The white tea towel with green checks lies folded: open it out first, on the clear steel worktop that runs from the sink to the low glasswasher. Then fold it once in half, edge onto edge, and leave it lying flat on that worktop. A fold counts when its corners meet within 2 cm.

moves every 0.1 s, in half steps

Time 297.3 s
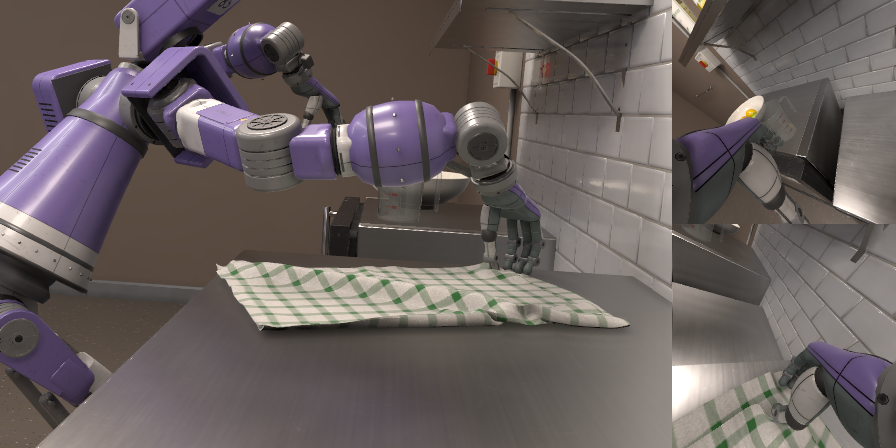C508 R565553535499600499573501569021t516535621i521567624m504574624r488575622e479515526 L492516673500600500425500434096t515512623i521394624m504394625r487393622e424478713

Rt502517495i500488497m500491499r500494500
R500500500i500494499m500494500r500493500
R500486500500502500500t499492504i500504502m500500501r500498500
R496470495t498477507i500514503m500509502r500508500
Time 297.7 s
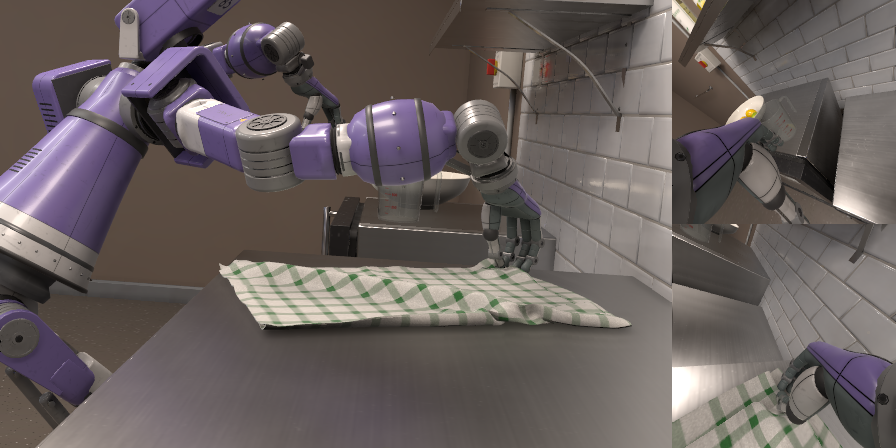C508 R565551534499600499573501568009t517542619i520562623m504569624r488570622e479515526 L492516673500600500425500434096t515512623i521394624m504394625r487393622e424478713

R481456481t498468506i501521503m500514502r500514500
R467454470t499473503i501517501m500512501
R474470477
R491490492t500494500i500503500
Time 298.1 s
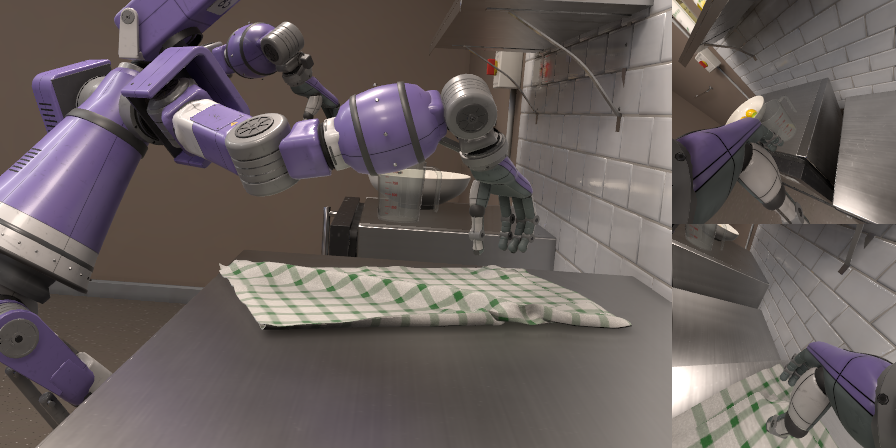C508 R560544530500600500573500568054t515513624i521581625m504582625r488582622e476516525 L492516673500600500425500434096t515512623i521394624m504394625r487393622e424478713

hold
hold
R503512495504488498500t500505500i500497500m500497500r500497500
R505524491505476496500t500511500i500492500m500492500r500491500
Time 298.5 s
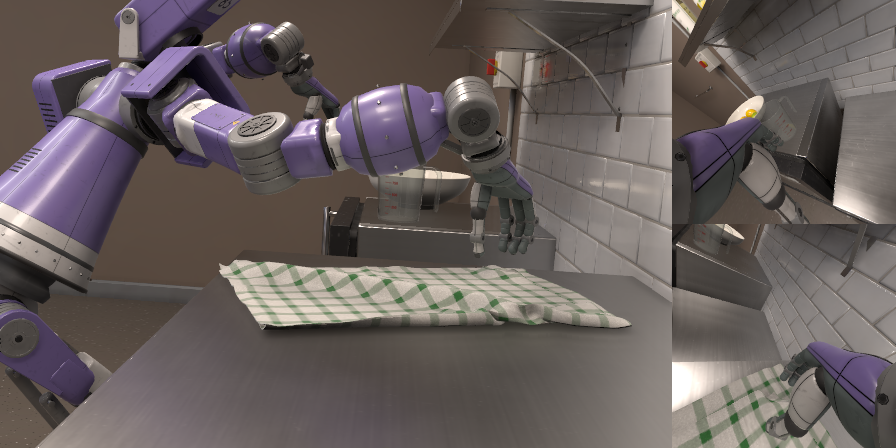C508 R561545529501600501569499572053t515513624i521581626m504581625r488581622e477515525 L492516673500600500425500434096t515512623i521394624m504394625r487393622e424478713

R506526494505480496500t500502500i500499500m500498500r500494500
R504526498504488498500t500510499i500495499m500498499r500495500
R499526497t500501500i500497500m500498500r500498500
R499524497t500503500i500495500m500495500r500496500
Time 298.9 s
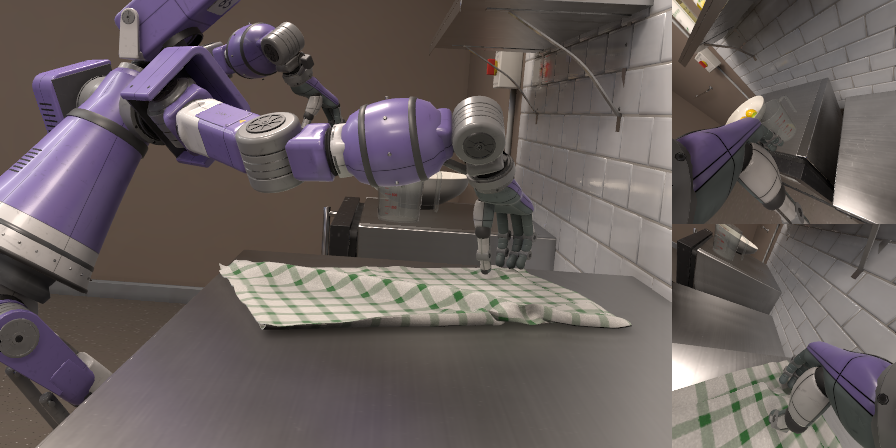C508 R561550529502600503563496578040t515521624i521575625m504577625r488575622e479515527 L492516673500600500425500434096t515512623i521394624m504394625r487393622e424478713

R500516500t500502500i500496500
Rt500502500i500497500m500495500
Rt501512498i500493499m500497499r500496500
Rt502522494i499488497m500495498
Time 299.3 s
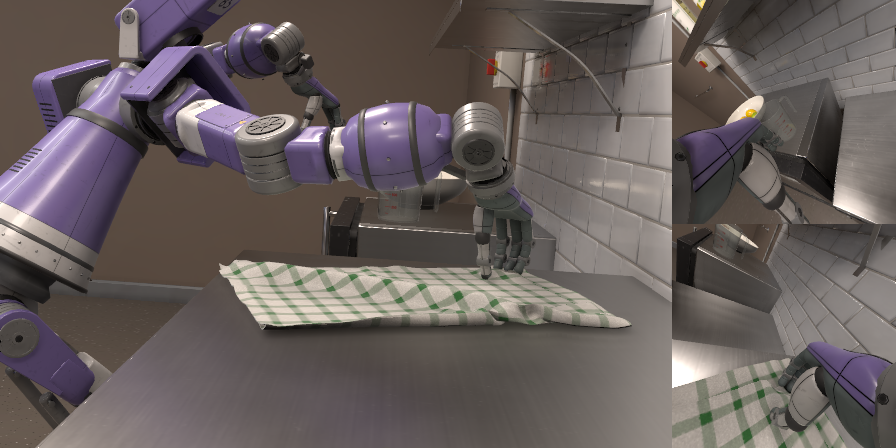C508 R561552529502600503563496577028t516527623i521569625m504571625r488570622e479516527 L492516673500600500425500434096t515512623i521394624m504394625r487393622e424478713

Rt502523494i499487497m500494499r500496500
Rt499491502i500505501m500500501r500502500
Rt498487505i501506503r500499500
Ri501505502m500499501
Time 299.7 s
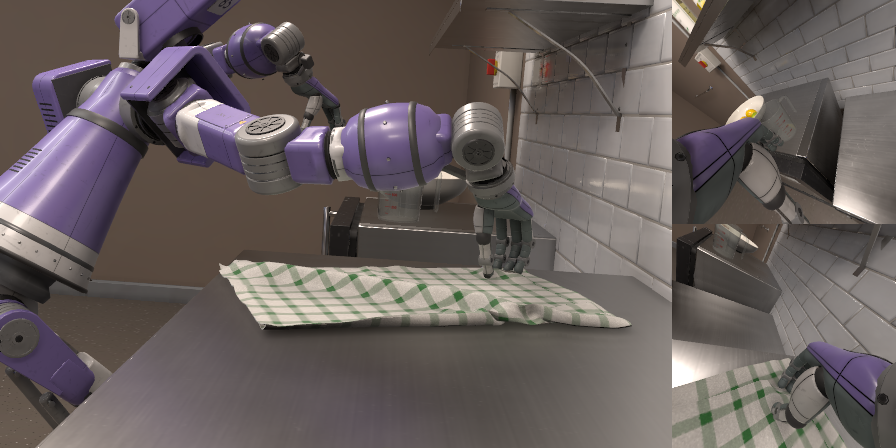C508 R561552529502600503563496577026t515528624i521568625m504570625r488569622e479516527 L492516673500600500425500434096t515512623i521394624m504394625r487393622e424478713

Rt500498501m500498500r500497500
R499500497t500502500i500496500m500495500r500496500
R498500496t500506499i500498500m500499500r500495500
R498500496t501518495i499492498m500497499
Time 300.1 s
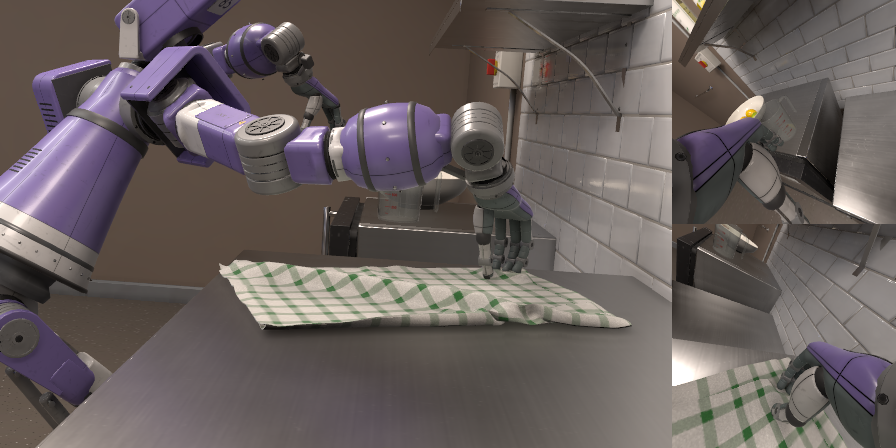C508 R561552528502600503563496577019t515531624i521564625m504566625r488564622e479516527 L492516673500600500425500434096t515512623i521394624m504394625r487393622e424478713

R497500498t503529489i499485495m500493497r500497500
R497500498t504529487i499483494m500491497r500498500
R498500496t499487504i500506502m500501501r500498500
R498500496m500500503r500494500
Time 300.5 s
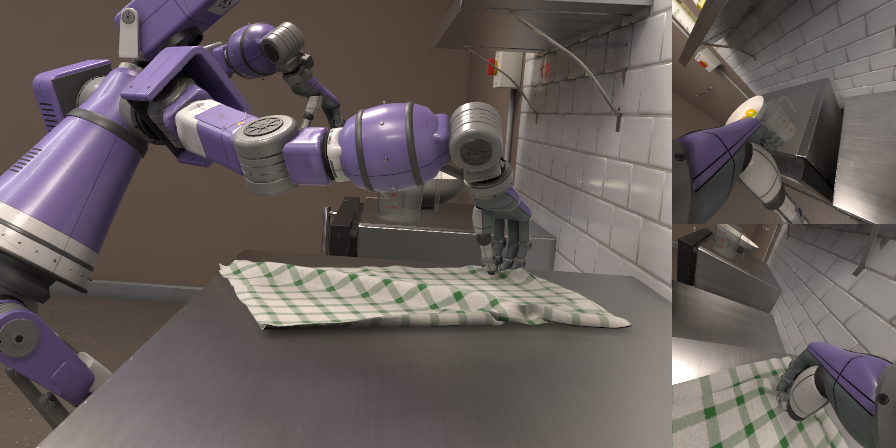C508 R560552527502600503563496577004t516542621i521560624m504561624r488561622e478516526 L492516673500600500425500434096t515512623i521394624m504394625r487393622e424478713

R498500496m500499502
R498500496r500494499
Rm500495500r500494499
R498500499m500495500r500494500
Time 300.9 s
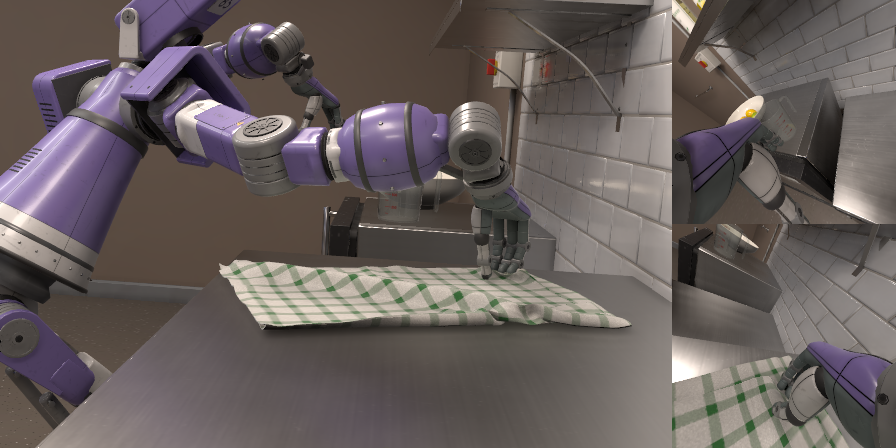C508 R560552527502600503563496577015t515531624i521564625m504558625r488553621e478516526 L492516673500600500425500434096t515512623i521394624m504394625r487393622e424478713

Rm500495500
Rm500495500r500495500
Rm500495500
Rm500495500
